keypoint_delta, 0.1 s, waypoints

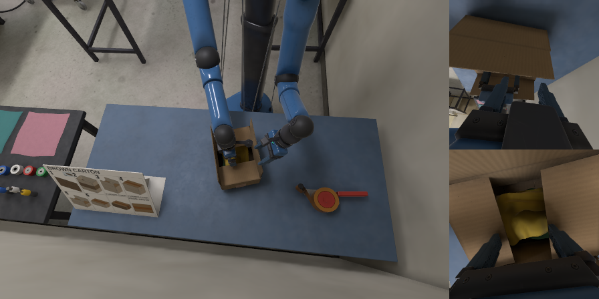R -27 959 329, 9 100 1, 16 -1 -99, 94. L 94 843 283, -52 84 -14, 16 -6 -99, 61. Base. Camera 1067, -6 94 34, 100 6 0

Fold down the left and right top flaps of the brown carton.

R500502500500500499500500499 L518506521492491490489493505 B500499500
